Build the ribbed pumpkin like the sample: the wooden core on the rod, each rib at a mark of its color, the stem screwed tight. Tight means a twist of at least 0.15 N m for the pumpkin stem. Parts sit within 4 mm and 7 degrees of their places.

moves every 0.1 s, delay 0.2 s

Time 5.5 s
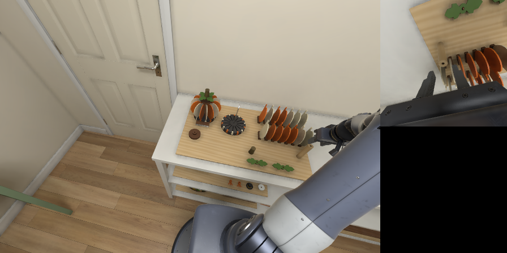C552 R644653349507594533403500522041e591541289

hold
hold
hold
R499499499
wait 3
R499504499501500500500
R499510499
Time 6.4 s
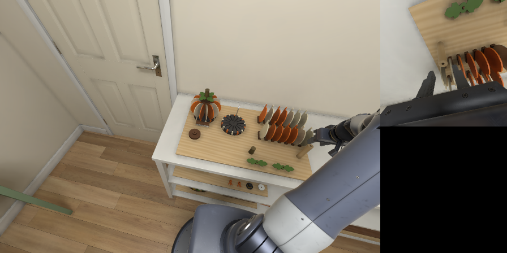C552 R643653349508594533403500522041e591541289

R499518499
R499522500
R499523500
R499521500
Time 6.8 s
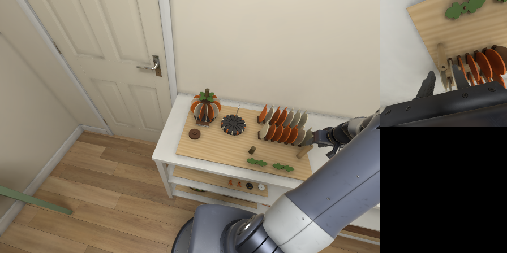C552 R643660348507594534403500522041e593544291

R499515499
R499508499500500500479
R500503499
hold
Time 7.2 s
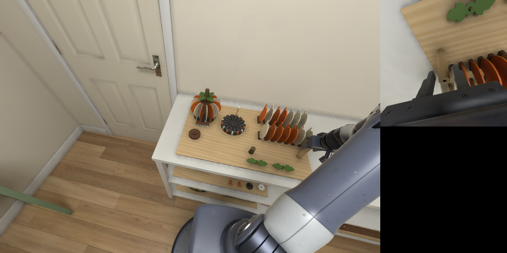C552 R643666349507594534403500522036e596548294

hold
hold
hold
R499500499500500499495
hold
